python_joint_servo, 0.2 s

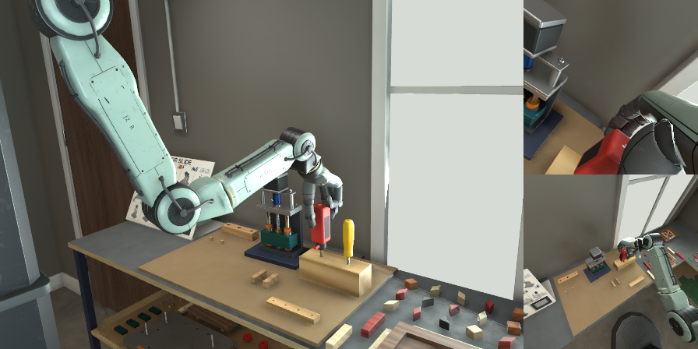R joints 9 14 95 10 -74 -15, 664 -41 204, 0 0 -100, 99 11 0, 60, tips 19 17 149, 30 96 150, 8 96 150, -13 49 80. Torso joints 825. Base. Camera -233 -786 641, 66 71 -26, 72 -69 -6
arm.servo_j([0.157, 0.248, 1.666, 0.166, -1.291, -0.261])
arm.gripper.move(0.060)
arm.move_thumb(0.019, 0.017, 0.149)
arm.move_index(0.030, 0.096, 0.150)
arm.move_middle(0.008, 0.096, 0.150)
arm.move_ring(-0.013, 0.049, 0.080)
torso.move(0.825)
base.move(0.000, 0.000, 0.000)

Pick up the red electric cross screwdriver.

arm.gripper.move(0.057)
arm.move_thumb(0.019, 0.019, 0.149)
arm.move_index(0.030, 0.094, 0.150)
arm.move_middle(0.008, 0.093, 0.150)
arm.move_ring(-0.013, 0.048, 0.080)
